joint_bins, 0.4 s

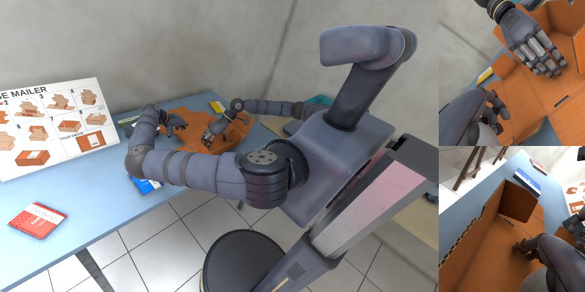R joints 59 34 -74 90 89 -57 -44, 506 -51 13, 2 3 -100, 4 100 3, 96, tips 14 -15 122, 21 106 124, 2 113 124, -13 107 121, -28 103 103. L joints 67 32 -76 66 112 -54 -72, 626 100 51, 16 -16 -97, -5 98 -17, 22, tips 16 -22 105, 17 -73 107, 6 -44 75, -10 -40 66, -22 -39 59. Torso joints 669. Base. Camera -70 521 703, 52 -55 -65, -62 -77 15

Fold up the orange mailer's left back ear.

128 129 128 130 128 128 128 255 128 131 128 128 128 128 130 124 129 128 128 128 128 128 128 124 135 133 129 130 124 121 48 128 128 129 128 128 128 128 128 128 128 128 128 128 128 128 128 128 128 128
